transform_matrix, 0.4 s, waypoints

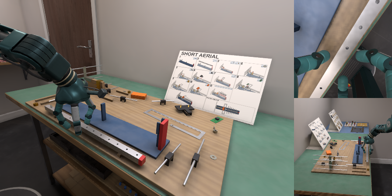R 330 -383 40, 0 0 -100, -100 0 0, 50, tips 0 -33 152, 29 17 152, -29 16 152. Base. Camera 110 -785 315, 78 49 -38, 55 -83 5
matrix: 0.003 -1.000 -0.001 0.330 -1.000 -0.003 0.000 -0.383 0.000 0.001 -1.000 0.040; gripper: 0.050; thumb: 0.000 -0.033 0.152; index: 0.029 0.017 0.152; middle: -0.029 0.016 0.152
base: 0.000 0.000 0.000

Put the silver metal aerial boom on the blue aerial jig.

matrix: 0.003 -1.000 0.000 0.330 -1.000 -0.003 -0.001 -0.383 0.001 0.000 -1.000 0.038; gripper: 0.043; thumb: 0.000 -0.028 0.152; index: 0.025 0.015 0.152; middle: -0.025 0.014 0.152
